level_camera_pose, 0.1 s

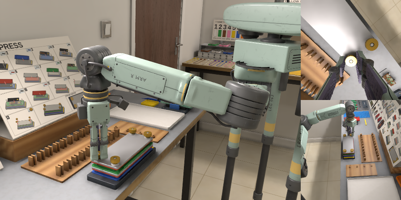R -131 372 694, 0 100 0, 37 0 -93, 24. Base. Camera 1306, 1 31 95, 100 -3 0
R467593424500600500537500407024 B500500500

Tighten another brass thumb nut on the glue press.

R467593424500600499536500407035
